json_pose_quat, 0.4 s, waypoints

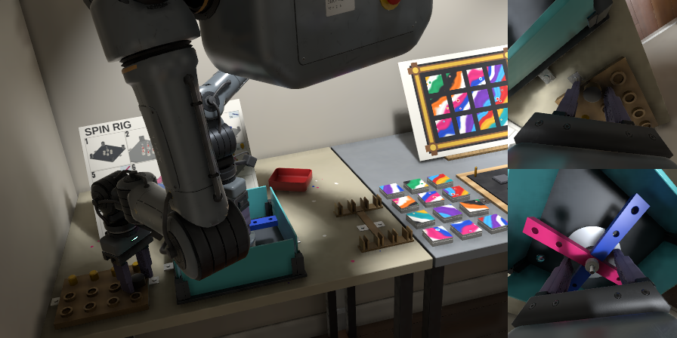R 287 27 64, 0 0 -100, -94 -33 0, 77. L 329 243 20, 0 0 -100, -34 94 0, 46. Base. Camera -539 500 645, 75 -51 -42, -60 -79 -11
{"right": {"position": [0.287, 0.027, 0.064], "rotation": [0.001, 0.816, -0.579, 0.000], "gripper": 0.077}, "left": {"position": [0.329, 0.243, 0.020], "rotation": [0.001, 0.170, -0.985, 0.000], "gripper": 0.046}, "base": [0.000, 0.000, 0.000]}

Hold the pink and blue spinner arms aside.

{"right": {"rotation": [0.000, 0.815, -0.579, 0.000], "gripper": 0.048}, "left": {"rotation": [0.001, 0.171, -0.985, 0.001]}}
